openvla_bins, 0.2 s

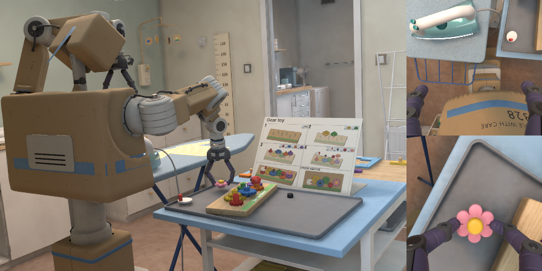R 70 184 1715, 9 96 27, 98 -4 -17, 39, tips 0 -27 146, 0 29 146. L -302 -141 1563, 7 99 15, 86 2 -51, 126, tips 0 75 146, 0 -74 147. Base. Camera 489, -7 -99 -15

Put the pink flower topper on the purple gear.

142 103 118 129 139 129 49 128 128 128 128 128 128 128 128 128 128 128 128 255 128 128 128 128 128 128 128 128 128
